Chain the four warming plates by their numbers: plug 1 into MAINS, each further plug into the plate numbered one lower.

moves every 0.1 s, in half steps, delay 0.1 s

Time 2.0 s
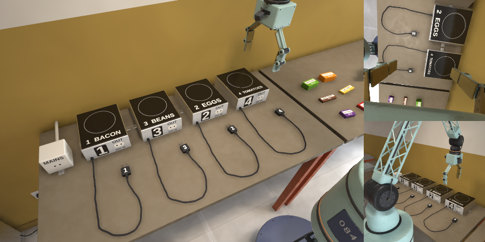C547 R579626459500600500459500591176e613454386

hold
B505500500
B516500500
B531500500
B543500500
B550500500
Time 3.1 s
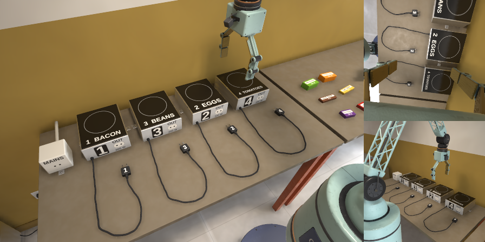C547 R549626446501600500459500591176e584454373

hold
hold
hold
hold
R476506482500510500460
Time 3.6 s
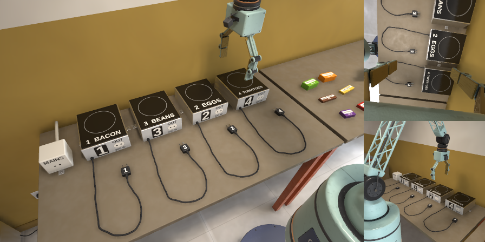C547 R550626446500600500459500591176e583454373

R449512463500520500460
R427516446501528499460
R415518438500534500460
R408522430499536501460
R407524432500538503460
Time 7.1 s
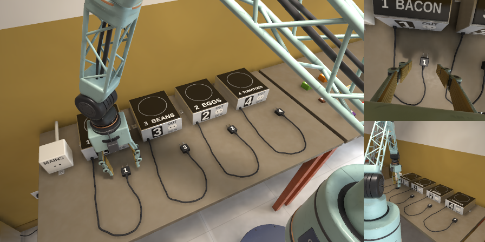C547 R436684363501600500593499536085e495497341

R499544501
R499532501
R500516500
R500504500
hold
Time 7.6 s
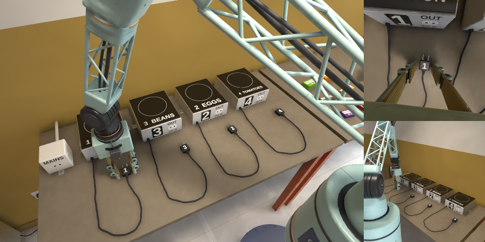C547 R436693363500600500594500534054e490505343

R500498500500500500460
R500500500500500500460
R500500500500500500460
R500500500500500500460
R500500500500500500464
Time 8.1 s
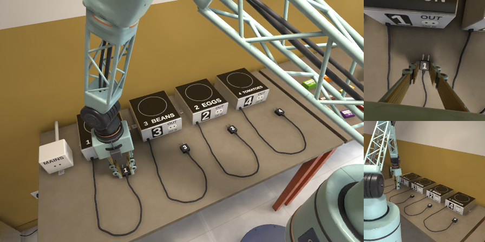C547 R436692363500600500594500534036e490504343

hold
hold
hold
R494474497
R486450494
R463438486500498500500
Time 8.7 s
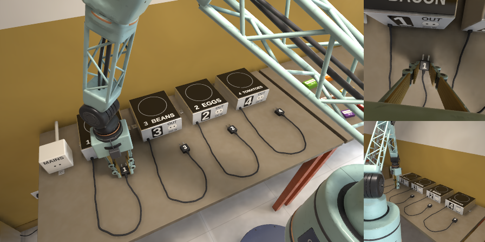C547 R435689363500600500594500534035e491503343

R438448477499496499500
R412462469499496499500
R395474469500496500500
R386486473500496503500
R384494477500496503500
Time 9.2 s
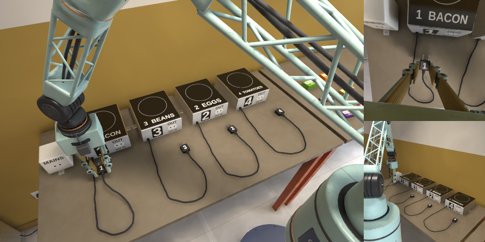C547 R414677356502600500593498537035e489502335

R383500481499496504500
R383508484500496506500
R383518490
R388524496500498506500
R415530505
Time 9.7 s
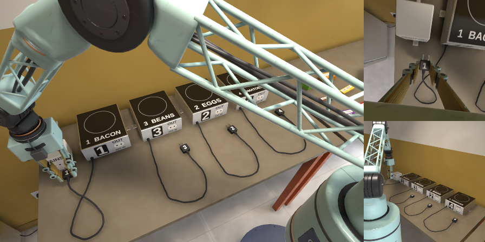C547 R383678351503600500591497540035e476523330

R449532511
R473526513500500508500
R487518510
R497510506
hold
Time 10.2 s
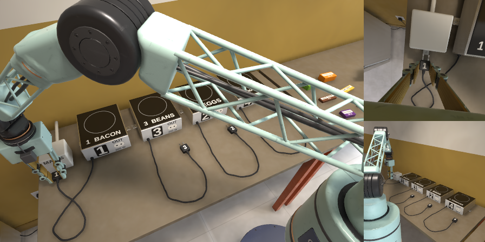C547 R372684354501600500591500541035e469537331

hold
hold
R496502510
R493502518
R491502520
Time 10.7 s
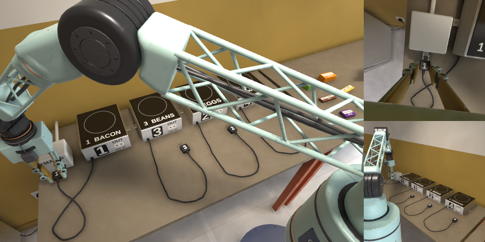C547 R371685355500600500591500541035e469538332

R491500517
R490498518
R490500521501500501500
R489500525
R489500528
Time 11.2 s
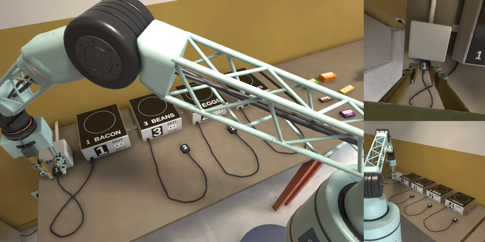C547 R369685360501600499591499541035e469542335

R490500524
R487500524
R489500523
hold
R497500506
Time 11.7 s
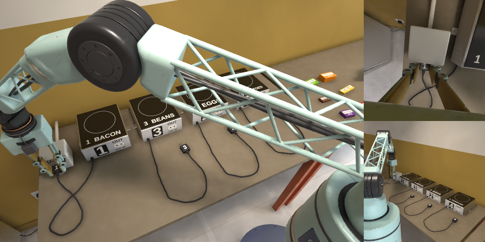C547 R368685362501600499591499541035e468545337

R500500497
R501500496
hold
hold
R503498500500500500519
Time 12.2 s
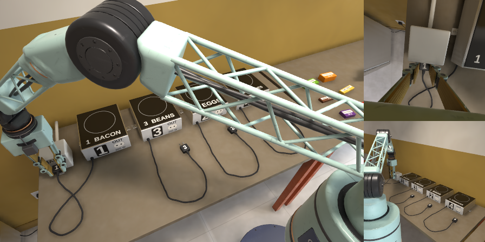C547 R368685362500600500591500541035e469543336

hold
hold
hold
R500502500
hold
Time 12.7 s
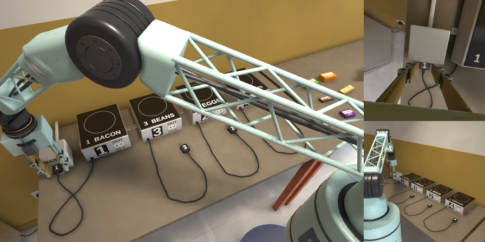C547 R369685361500600500591500541054e469542336

hold
hold
R507472499
R520444500
R548428509
R576438517500498500538
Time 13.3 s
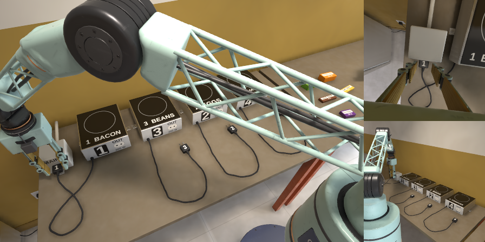C547 R371679361500600500591500541054e471537335

R602454526
R614466530499498496500
R622480534499498496500
R624486537499498496500
R624486537
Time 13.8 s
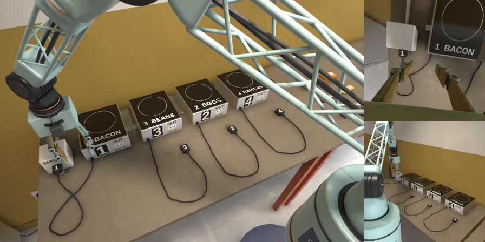C547 R398668368498600501590502543090e487508340

R622492540499498493500
R624494540
R624496540500498494500
R623496541500498494500
R623496541500498494500
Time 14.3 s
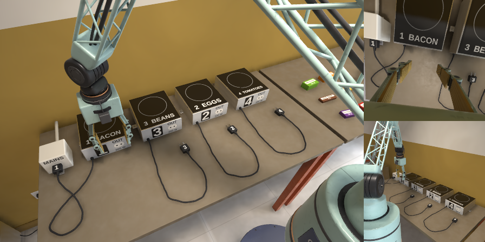C547 R431665379497600500590502544092e504490348

R623498541500498494500
R622500540500498494500
R622502540500498494500
R623502541500498494500
R624500543500498494500
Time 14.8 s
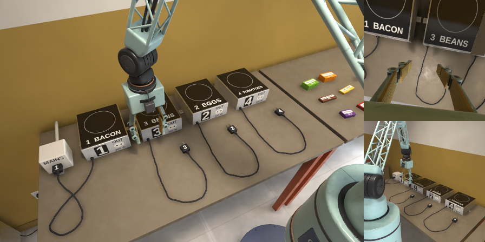C547 R465665390497600500589502546092e520479357

R623504541500498494500
R620506541500498494500
R623506541500498494500
R623508541500498494500
R623510541500498494500
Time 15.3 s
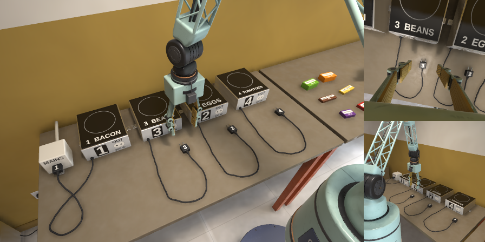C547 R499665401498600500588502548092e537473369

R622512543
R622516543501498496500
R620520541
R619522540501498496500
R607526537
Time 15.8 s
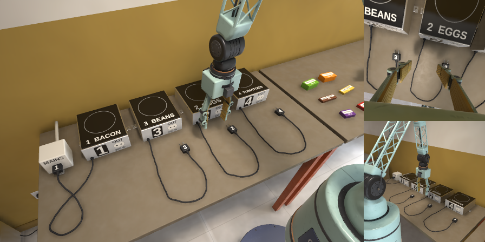C547 R532668412498600500587502550092e555471383

R592528530500498494500
R569528524
R548526517
R525516509
hold
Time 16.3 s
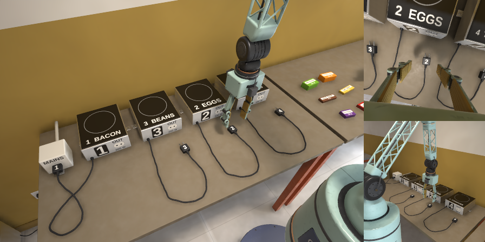C547 R554675419498600499586502551092e568475396

hold
hold
hold
hold
R500528503500500500462
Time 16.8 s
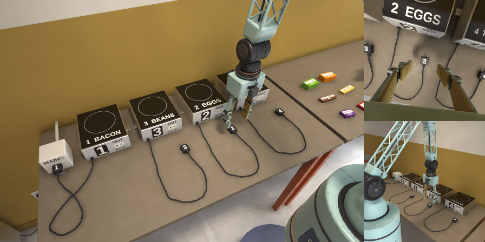C547 R555676420500600500586500551092e567476397

R500554503
R499564504
R500556500
R500544500
R500532500
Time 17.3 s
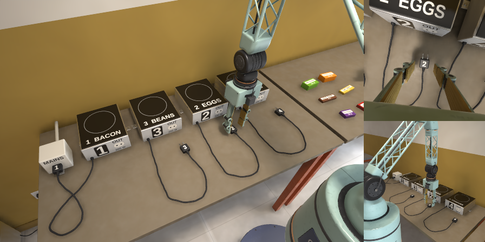C547 R555688420500600499586500551062e563486406

R500514500
hold
hold
R500500500501498501460
R500500500500498500460
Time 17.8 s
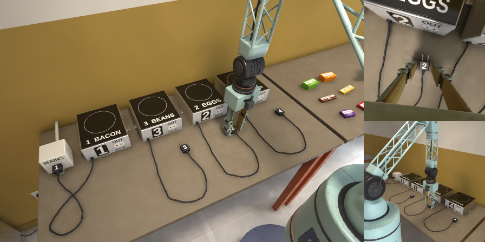C547 R555692420500600500586500551054e561490409

R500500500500500500460
R500500500500500500460
hold
hold
hold
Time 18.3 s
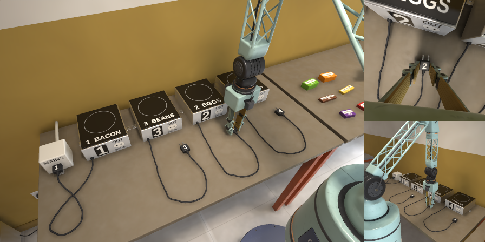C547 R555692420500600500586500552035e561490409

hold
R496478496
R487456487500502500500
R468440465
R445438445500502500500
R427448432499504499500
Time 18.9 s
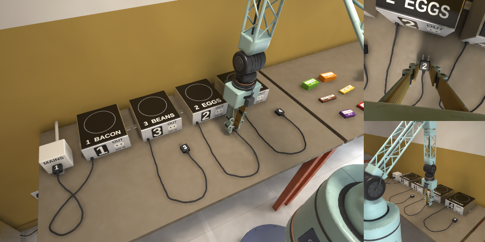C547 R552684417499600500586500551035e561483401

R412462429
R401476432497502500500
R398480435497504500500
R395486440497506503500
R390492443
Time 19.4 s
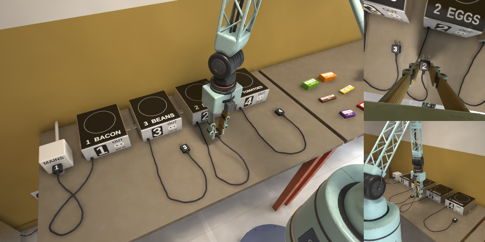C547 R528674398501600501587498549035e544474378

R388494447497504503500
R386496450497504503500
R384500455
R383502459497502506500
R380502462497504506500
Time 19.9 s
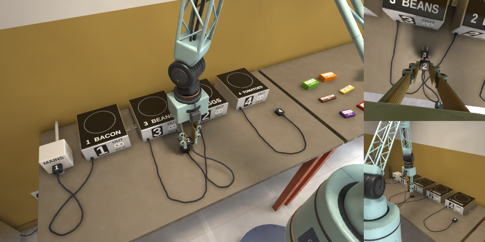C547 R498672385502600501589497545035e527476362

R380504467
R378510471
R378512477497502506500
R377514484
R376520494500502506500
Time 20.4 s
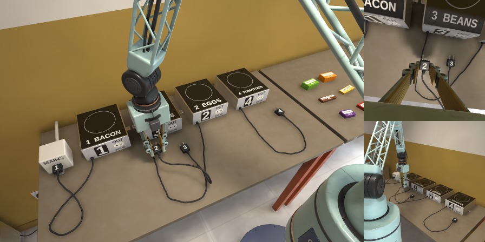C547 R465673376502600501590498543035e512484351

R377528504500504506500
R385534512
R407540520
R432540522
R462530518
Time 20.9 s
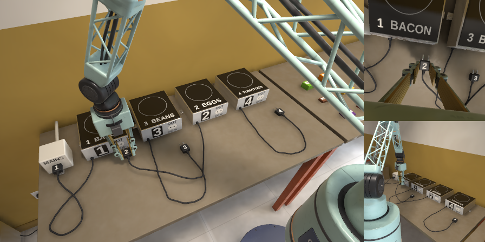C547 R435681377503600500591497541035e496500350

R484520513
R496510507
hold
hold
hold
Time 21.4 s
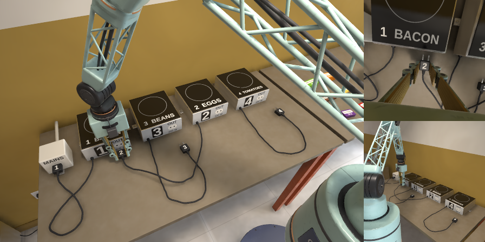C547 R430685380500600500591500542035e494505352

R497500508
R494498517
R493498521
R493500518
R490502518
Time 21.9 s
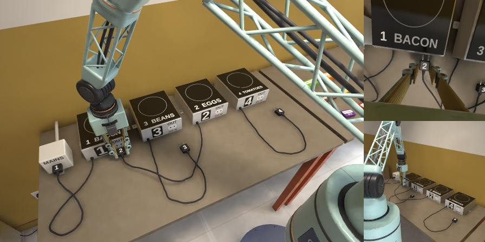C547 R429685383500600500591500542035e494506354

R489500520
R489500525
R486500528
R487500524
R486502525
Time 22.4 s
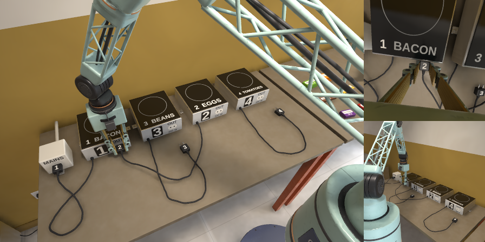C547 R427685387501600499591500542035e493508356

R487502524
R491502517
R496502507
R500500497
R501500496
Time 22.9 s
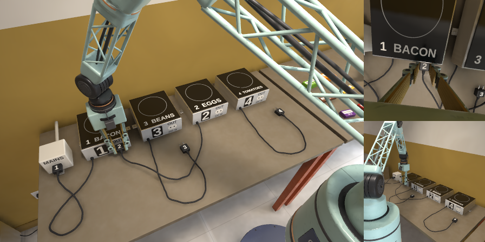C547 R426685388501600499591500541035e493509357

hold
hold
R503500500500500500519
hold
R501500499
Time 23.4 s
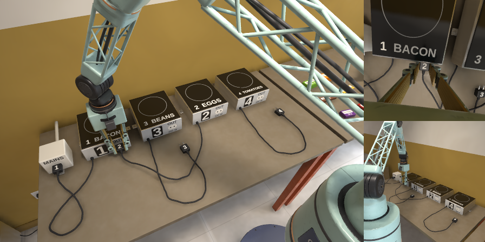C547 R427685388500600500591500541037e493508357

hold
hold
hold
R508468497
R521436496500500500538
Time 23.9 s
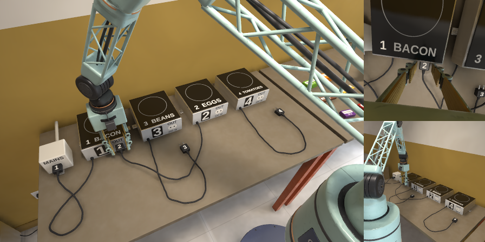C547 R427685388500600500591500541054e493508356

R551424494
R583440496500498500500
R610460500499496499500
R626474505497494497500
R632490510499494496500
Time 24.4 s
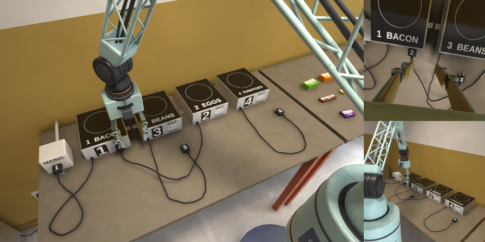C547 R447669387498600501590501543086e507489354

R634498513499494496500
R634510513499492496500
R629520513
R617526510500496494500
R602530509500496494500
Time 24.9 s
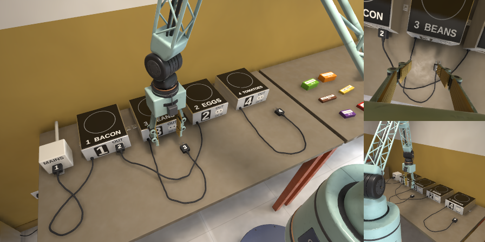C547 R482670390497600500587502548092e524478362

R576532506
R554526503
R528514500500498494500
hold
hold
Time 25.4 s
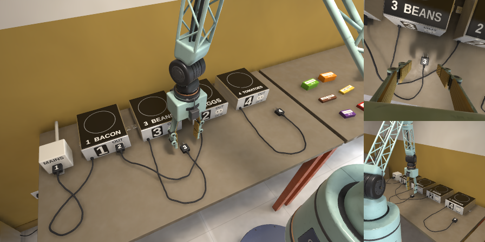C547 R498676392499600500586501551092e528479369

hold
hold
hold
R500526500500500500462
R500552503
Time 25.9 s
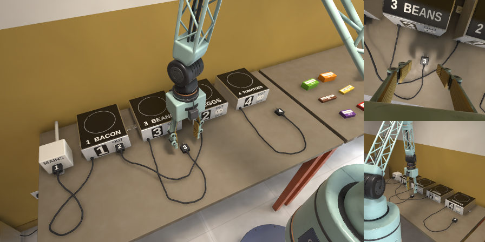C547 R498676392500600500586500551092e527479368

R499564504
R500558500
R500546500
R500532500
R500514500
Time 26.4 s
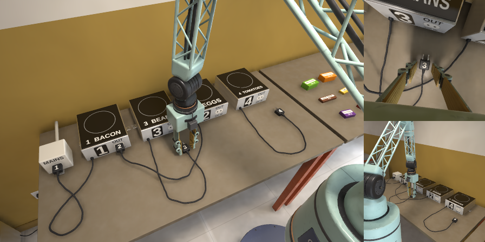C547 R498692392500600500586500551054e519491375

hold
hold
R501500499500500500460
R500500500500500500460
R500500500500500500460
R500500500500500500460
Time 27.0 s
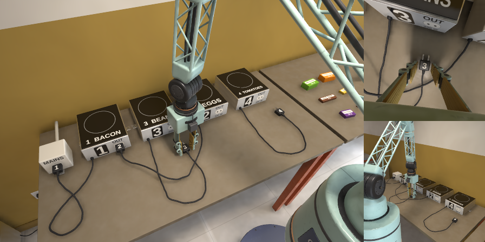C547 R498693392500600500586500551044e518493376

R500500500500500500463
hold
hold
hold
R501474501500518500500
R501448504500540500500
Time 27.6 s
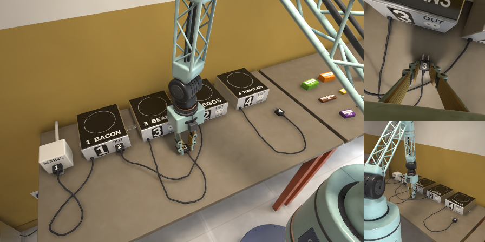C547 R498692392500600500587500549035e518493376

R503432506500556500500
R504436507499566499500
R508442511499572499500
R511446514499572499500
R516452518500572500500
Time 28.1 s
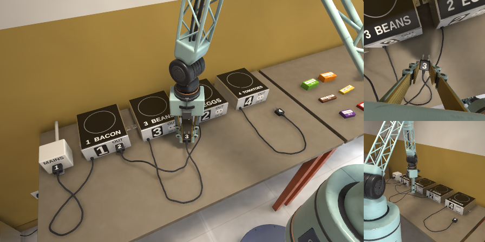C547 R499675394500600501600500491035e528480370

R525454523500572500500
R548460534500566500500
R572468544499556499500
R592484550499536499500
R603502553
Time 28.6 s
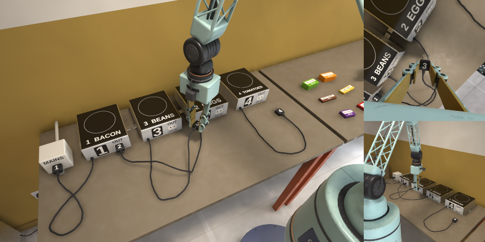C547 R512664403499600500577501436035e542471371

R606516553501500499500
R603524550501490496500
R595530550501468496500
R581536550501448496500
R558536544503436497500
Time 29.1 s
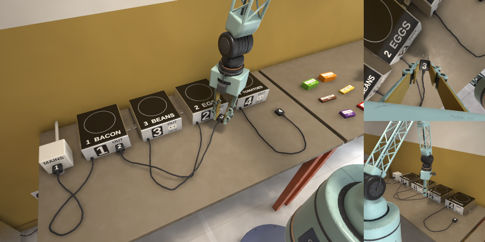C547 R539670417498600499585501447035e559472387

R537532537504428496500
R521530533504424496500
R510532533503426497500
R503532531501434499500
R499534530503442500500
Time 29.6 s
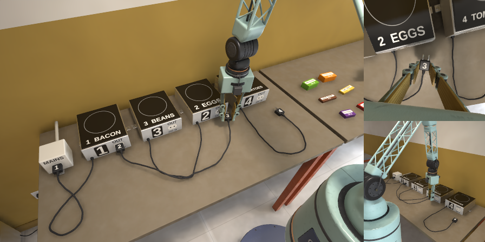C547 R547679427500600499599500511035e563479399

R497530525503454500500
R494526520503468500500
R496516510501484501500
hold
hold
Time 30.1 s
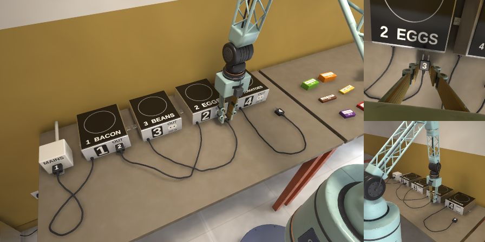C547 R546685432500600500591500541035e561487405

hold
R496498510
R491498517
R491498520499500499500
R491500517
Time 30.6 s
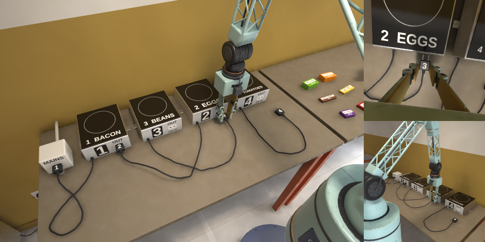C547 R545685435500600500591500541035e561487405

R491500520
R490500521503500500500
R489500525
R486500531
R487500527
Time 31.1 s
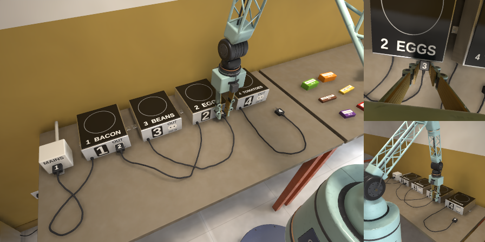C547 R543685439501600499591500541035e560488406

R486500528
R487500527
R491500520
R496500510
R500500500
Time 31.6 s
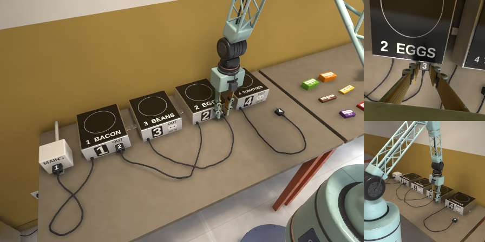C547 R543685440501600499591500541035e560489407

R500500497
R501498499
hold
hold
R501498499500500500519
hold
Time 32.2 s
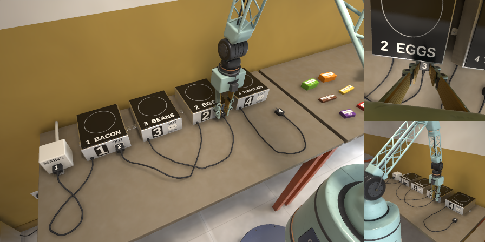C547 R543685440500600500591500541035e560488407

hold
hold
hold
hold
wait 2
R506472497
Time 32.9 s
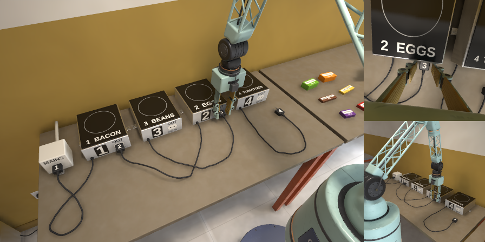C547 R543685440500600500591500541054e561488406

R518442496
R545430497
R571442500500498500538
R599460506497496500500
R616472509
